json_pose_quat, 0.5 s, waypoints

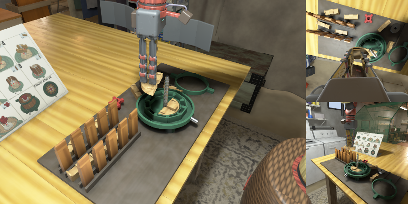R 534 147 236, 0 2 -100, 40 -92 -1, 23. Camera 196 548 558, 49 -60 -63, -76 -64 2
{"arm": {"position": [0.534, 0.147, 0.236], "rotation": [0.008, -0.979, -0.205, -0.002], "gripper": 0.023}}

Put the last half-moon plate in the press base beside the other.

{"arm": {"position": [0.577, 0.063, 0.204], "rotation": [0.001, -0.997, -0.074, -0.001], "gripper": 0.015}}
